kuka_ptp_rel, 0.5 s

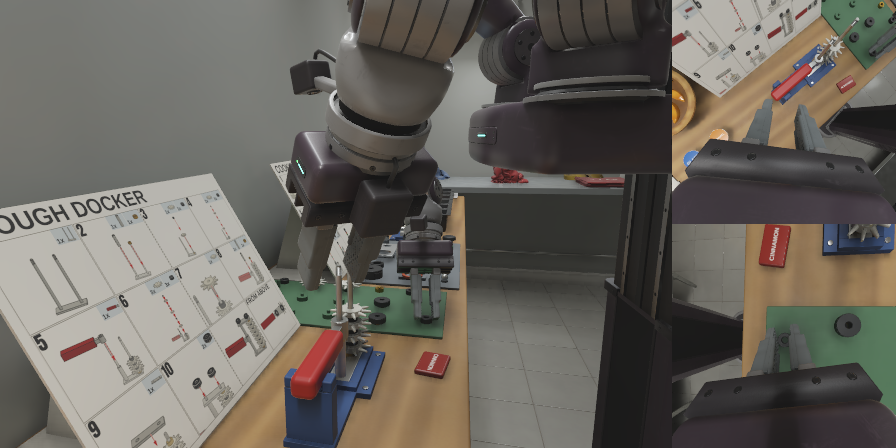R joints -16 42 75 84 127 41 -32, 216 -24 26, -4 53 -85, 100 8 0, 19. L joints 54 9 61 89 47 44 28, 311 346 214, 30 -44 -84, -83 -55 -1, 33. Torso joints 882. Base. Camera 246 719 326, 16 -97 -19, -99 -16 -2

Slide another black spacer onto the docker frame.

R: PTP_REL {A1 -0.96, A2 -11.89, A3 -1.41, A4 11.24, A5 -0.92, A6 -0.97, A7 2.80}
R: GRIP(10.0)
